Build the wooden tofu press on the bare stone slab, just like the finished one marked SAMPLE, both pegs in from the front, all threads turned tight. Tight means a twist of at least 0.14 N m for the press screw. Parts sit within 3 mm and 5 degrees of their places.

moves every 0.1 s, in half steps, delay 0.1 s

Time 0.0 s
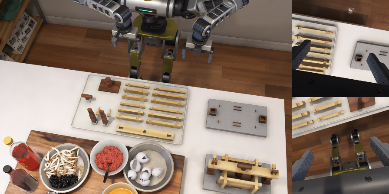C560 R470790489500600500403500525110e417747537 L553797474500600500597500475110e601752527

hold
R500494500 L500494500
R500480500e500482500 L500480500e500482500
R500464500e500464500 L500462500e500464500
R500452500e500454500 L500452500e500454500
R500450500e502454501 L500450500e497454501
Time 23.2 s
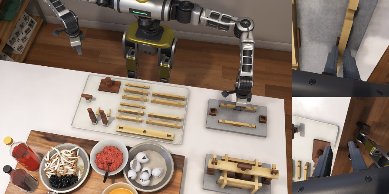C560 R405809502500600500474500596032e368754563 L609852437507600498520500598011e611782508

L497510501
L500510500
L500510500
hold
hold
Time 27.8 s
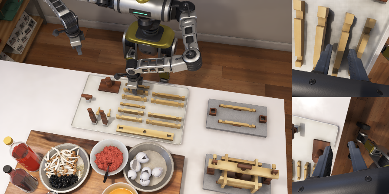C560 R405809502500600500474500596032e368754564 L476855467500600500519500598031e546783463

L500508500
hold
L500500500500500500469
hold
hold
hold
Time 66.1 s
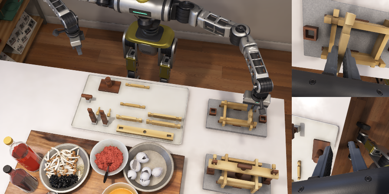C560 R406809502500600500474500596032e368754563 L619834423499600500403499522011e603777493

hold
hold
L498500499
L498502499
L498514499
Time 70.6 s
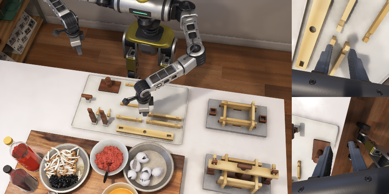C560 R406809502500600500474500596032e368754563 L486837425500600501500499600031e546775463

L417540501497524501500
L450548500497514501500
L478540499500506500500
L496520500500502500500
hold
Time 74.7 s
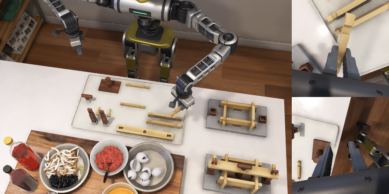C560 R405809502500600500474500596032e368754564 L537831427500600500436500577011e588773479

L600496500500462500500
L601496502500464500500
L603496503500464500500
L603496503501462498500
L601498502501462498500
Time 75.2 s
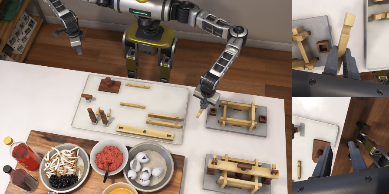C560 R405809502500600500474500596032e368754564 L564830428499600500414500551011e600775491

L600504502500462500500
L595512502500466500500
L569526501501476498500
L537536501501486498500
L513528499
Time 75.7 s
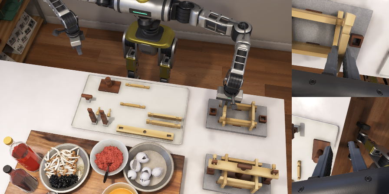C560 R406809502500600500474500596032e368754563 L588833429500600501402499522011e606778498

hold
hold
hold
hold
L500512500
L500524500
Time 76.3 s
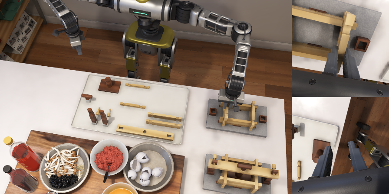C560 R405809502500600500474500596032e368754563 L590836429500600501402500519011e606779498

L500528500498500499500
L498524499
L500522500
L500520500
L500512500
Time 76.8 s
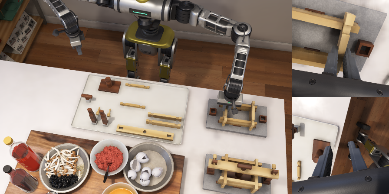C560 R405809502500600500474500596032e368754563 L590843429501600500402501519011e606780498

hold
hold
L500502500500500500517
hold
hold
hold
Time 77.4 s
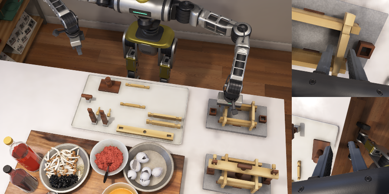C560 R405809502500600500474500596032e368754563 L590844428501600500402501519028e606780498

L500484500
L500456500
L487440501499508502503e498484499
L465444500502520501500
L446464499500530500500
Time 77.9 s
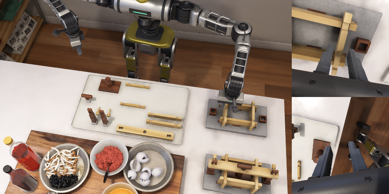C560 R406809502500600500474500596032e368754563 L589837429500600500402500521031e606778499

L437488499500536500500
L437502499500538500500
L435506498500538500500
L435506500500538500500
L435506500502538501500
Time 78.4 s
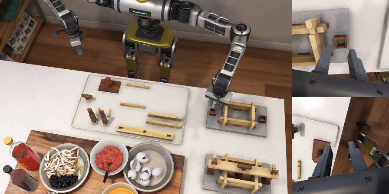C560 R406809502500600500474500596032e368754563 L574833428500600500414500551031e603777494

L435506500502540501500
L435506498500540500500
L435506498500538500500e476492474
L435506498499538502500e474490474
L435506500499538502500e471488472
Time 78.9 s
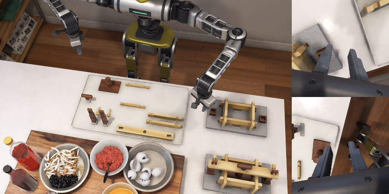C560 R405809502500600500474500596032e368754563 L556834428501600500437500578031e597775487

L435506500500538500500e469494471
L435504500500538500500
L435506498500538500500
L435506498500538500500
L435506498500538500500
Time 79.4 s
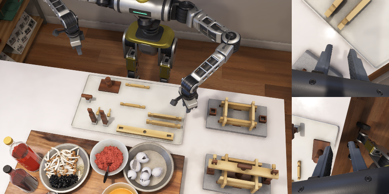C560 R405809502500600500474500596032e368754563 L539836428500600500468500595031e589774479

L435506500499538502500
L435506500499538502500
L435512498500538500500
L437526499500538500500
L448540499500530500500
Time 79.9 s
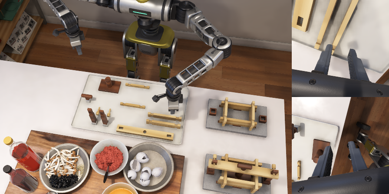C560 R406809502500600500474500596032e368754563 L522838428500600500503500600031e578774472

L470548500500518500500
L487542501500508500500
hold
hold
L500500500
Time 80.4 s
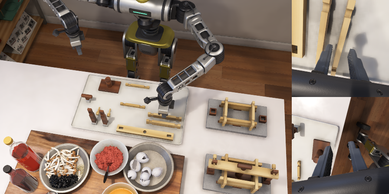C560 R406809502500600500474500596032e368754563 L514847428500600500519500598031e571779469

hold
L500512500
L500530500e496508498
L500544500e494512498
L500544500
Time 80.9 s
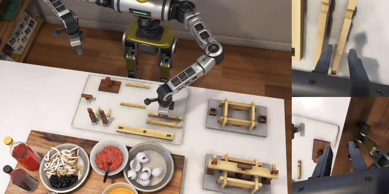C560 R405809502500600500474500596032e368754563 L514851428500600500519500598031e571779469

L500532500
hold
L500502500
L500500500500500500469
hold
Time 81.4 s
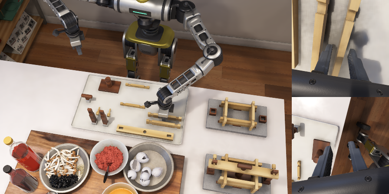C560 R405809502500600500474500596032e368754563 L514857428500600500519500598030e570782468

hold
hold
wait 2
L500468500
L502436501
L510408498
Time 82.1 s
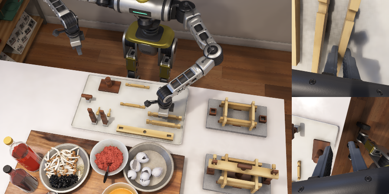C560 R405809502500600500474500596032e368754563 L514852428500600500519500598011e570781468

L523402497
L554420491
L586448487
L607474485
L611488485e558496538
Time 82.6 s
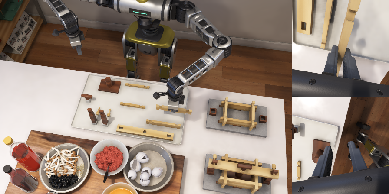C560 R405809502500600500474500596032e368754563 L528833426500600500519500598011e579773473

L612494483
L612494483
L615494482
L615494482
L614494484
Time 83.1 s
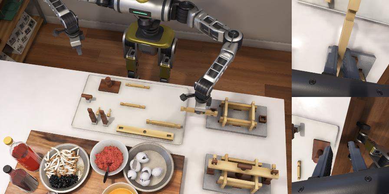C560 R405809502500600500474500596032e368754564 L558831421500600500519500598011e593774483

L614494484
L612494483
L612494483
L612494483e502496505
L607498483e494492498
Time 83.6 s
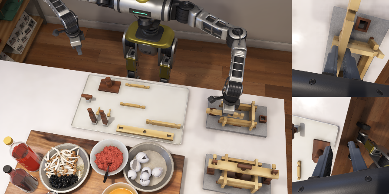C560 R405809502500600500474500596032e368754564 L588830417500600500519500598011e598776488

L584508486e490500487
L556518491
L528516497
L508506497
hold
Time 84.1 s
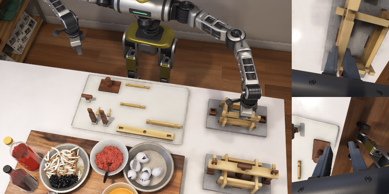C560 R406809502500600500474500596032e368754564 L604832415500600500519500598011e597776486

hold
L498512499
L498524499
L497528501
L500524500
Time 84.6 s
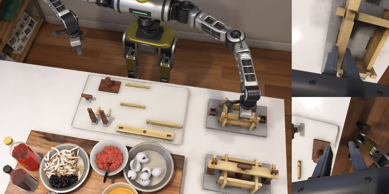C560 R405809502500600500474500596032e368754563 L604836414500600500519500598011e596777486

L500522500
L500520500
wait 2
L500502500
hold
L500502500500500500517
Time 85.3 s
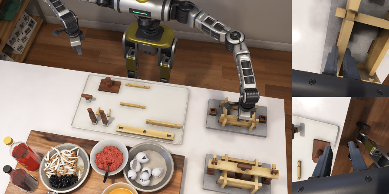C560 R405809502500600500474500596032e368754563 L604840414500600500519500598011e596779486

hold
hold
hold
L500484500
L500454500
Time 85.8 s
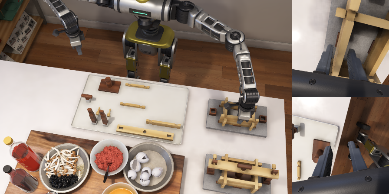C560 R405809502500600500474500596032e368754563 L604840414500600500519500598028e596779486

L478438501
L442446503500500500503
L411468503
L394490502
L387504504
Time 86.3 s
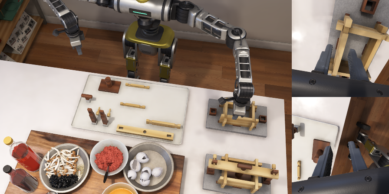C560 R405809502500600500474500596032e368754563 L593828415500600500519500598031e597775487

L387510504
L385510503e474490476
L385508503
L385506505
L387510506
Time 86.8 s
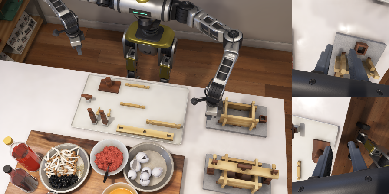C560 R405809502500600500474500596032e368754563 L563830415501600500519500598031e592774482

L387510504
L387508504
L385508503
L387512504
L394526504
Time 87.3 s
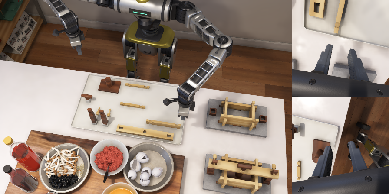C560 R405809502500600500474500596032e368754563 L533833417501600500519500598031e578773472

L407548503e436514472
L432562501e448518480
L464562502
L487546501
L498520499
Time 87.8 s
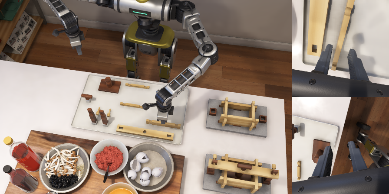C560 R405809502500600500474500596032e368754563 L512845418501600500519500598031e563777466

hold
hold
hold
hold
L500522500
L500542500
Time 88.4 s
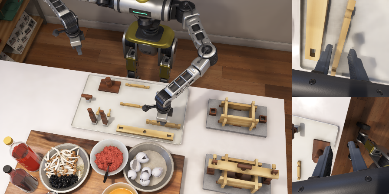C560 R405809502500600500474500596032e368754563 L512847417500600500519500598031e563779466

L500548500
L500540500
L500524500
hold
hold
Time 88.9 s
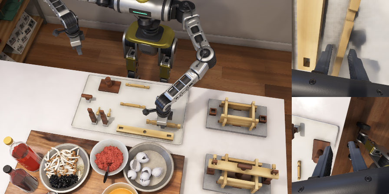C560 R405809502500600500474500596032e368754563 L512857417500600500519500598031e562783466

L500498500500500500469
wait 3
L500500500
hold
hold
R526510490500504500500 L500468500
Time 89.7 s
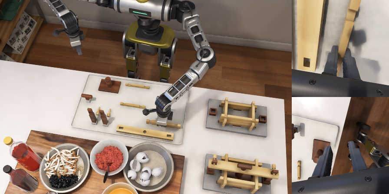C560 R405809502500600500474500596032e368754563 L512857417500600500519500598011e562783466

R556522481500510500500 L500434500
R582530472500516500500 L503406499
R595534467500520500500e542462413 L510398502
R602538466500520500500e554464406 L538406508
R603538464500520500500e561472404 L570426515
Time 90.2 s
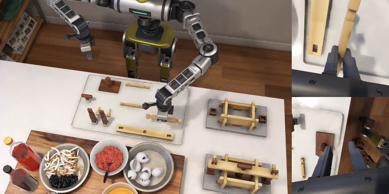C560 R421815496500600500484500599032e374748549 L513839417500600500519500598011e565776467

R603538464499520497500e566482407 L598458520502500501500
R603538464499520497500e574488410 L609482521
R602538466498520499500 L612496522
R603538464498520499500 L614496523
R603538464498520499500 L614494523
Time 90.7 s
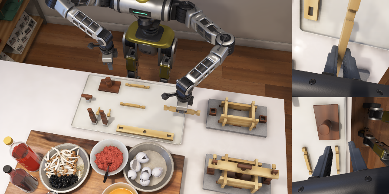C560 R448825487499600501502500600032e393743524 L537829422500600500519500598011e585772477

R598544464500520500500 L614494523
R583560470500516500500e584528441 L612494522
R564576478499512497500e569536451 L612494522
R536576487 L612494524
R512562492498504499500 L613496525
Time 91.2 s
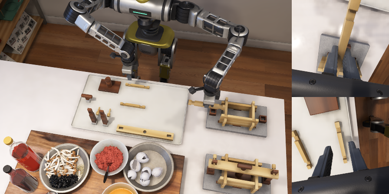C560 R471839479500600501517499598032e415749507 L567827428499600500519500598011e601775492

R502534496 L612494522
R499510497 L612494522
L612500522
L606510522
R500500500 L576526515499500497500
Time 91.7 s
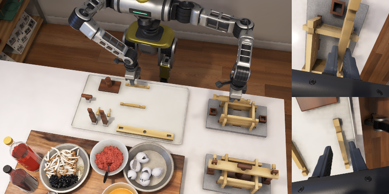C560 R473848478500600500519500598032e418754504 L597826435499600500519500598011e610779505

L543538507
L516528503
L504510500
hold
hold
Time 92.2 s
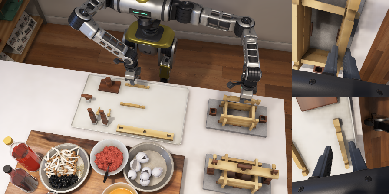C560 R473848478500600500519500598032e418754504 L609832437501600500519500598011e612781509

R499524502 L497512501
R499548502 L497524501
R501556503 L499528502
R500546500500500500468 L500524500
R500528500 L500522500
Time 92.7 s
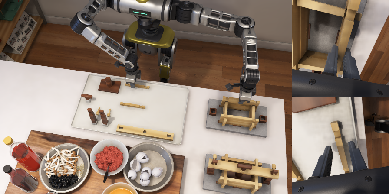C560 R473857479500600501519499598032e419758502 L608837437501600500519500598011e612781509

R500510500 L498520499
L500512500
hold
hold
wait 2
L500502500500500500517
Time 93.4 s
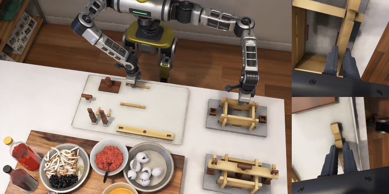C560 R473859479500600500519500598011e420760501 L608840437500600500519500598011e612781509

hold
hold
hold
R500486500 L501482498
R500458500 L501454498
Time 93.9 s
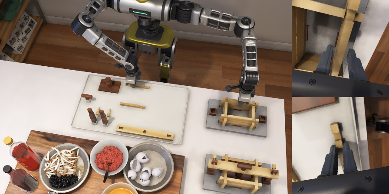C560 R473859479500600500519500598011e420760501 L608840437500600500519500598028e612781509

R507430499502504494500 L490436502506496502506
R519420497507510488500 L475438509514488508500
R529434493513516480500 L461456509522482514500
R536460492517520475500 L456476511525478517500
R541478491518522473500e486522496 L453490512527478518500e483484469
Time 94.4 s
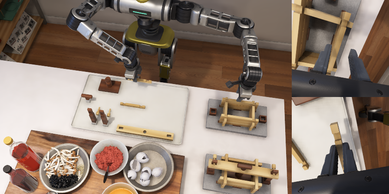C560 R477842478511599506527491596011e415755504 L603826439493599511510490599034e610779505

R541482491518524473500 L453492512527478518500
R541480491518524473500 L453490512527476518500
R541480491518522473500 L451492514527476518500
R542480490518522473500 L451492512527478518500
R542480490518524473500 L453490512527478518500
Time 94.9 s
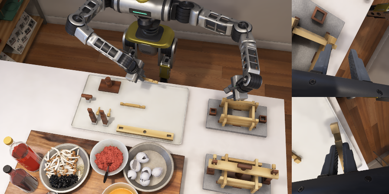C560 R488837476537591518541467585011e411762503 L590824442472591531493466594034e606777498

R540478489518524473500 L452490510527476518500
R540478489518522473500 L452490510527476518500
R540478489518522473500 L452490510526478520500
R540478489518524473500 L452488510526478520500
R540476489518524473500 L452488510527476518500
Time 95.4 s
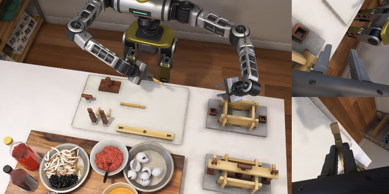C560 R499831472562576522546443568011e409772502 L577821445450575543482442580034e603778493

R538476488518524473500 L452488510525476517500
R539476486516522472500 L453488508525478517500
R539476486516522472500 L453486508527478518500
R537478485518524473500 L452486505526478520500
R537476485518524473500 L454488506526476520500
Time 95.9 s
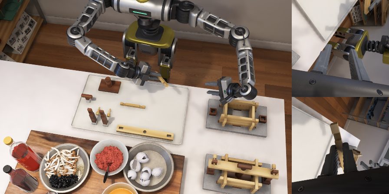C560 R509825469582554517542422547011e407781502 L564818447430554547479422559034e603780493

R537476485518522473500 L454488506527476518500
R537476485518522473500 L455486504527476518500
R537476485518524473500 L455486504527478518500
R535476485518524473500 L455488504527478518500
R535476485518524473500 L456488505525476517500
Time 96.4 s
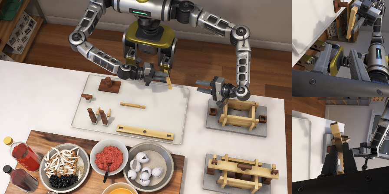C560 R519818465595530505528407525011e408791503 L552814449413530540484407533034e605782496

R536476483516522472500 L457488503525476517500
R533476484518522473500 L457486503527476518500
R531476483518524473500 L456488501527476518500
R529478484515522476500 L462488501523480517500
R523484488512516481500 L471492503518484514500
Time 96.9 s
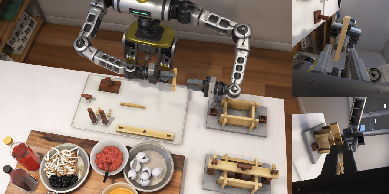C560 R528812461599507487508400505011e411803504 L540811449403507525495400507034e608784502

R514490493507510488500 L482494501511490509500
R506496496
R502500501501502498500
R500500500
L500500500
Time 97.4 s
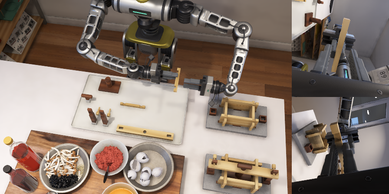C560 R530810459598500481500400500011e414809505 L537810449402500519500400500034e609784504

L488500502
L468500508
L454500511
L455500509
L469500506
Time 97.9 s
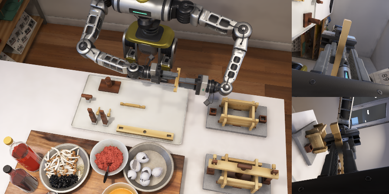C560 R530810459598500481500400500011e414809505 L530810451402500520500400500034e609784503

L486500503
hold
L500500500
L500500500500500500466
hold
hold
